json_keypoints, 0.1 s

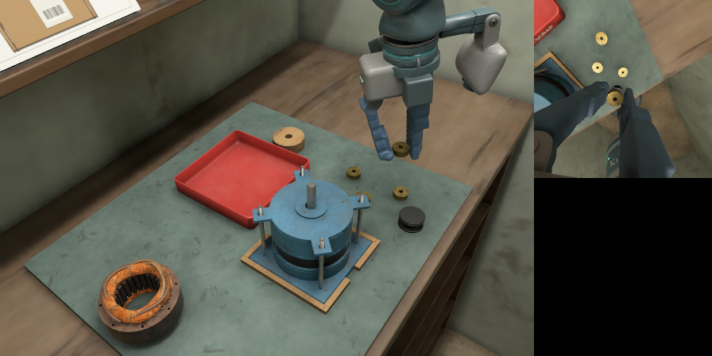R 385 -366 131, -13 -4 -99, -94 -32 13, 24. Camera 412 180 545, 25 -71 -66, -96 -28 -6
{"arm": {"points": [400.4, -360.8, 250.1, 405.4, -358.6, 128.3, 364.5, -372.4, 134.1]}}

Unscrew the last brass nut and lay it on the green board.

{"arm": {"points": [384.3, -399.3, 199.5, 378.2, -399.3, 79.3, 358.4, -398.0, 81.9]}}
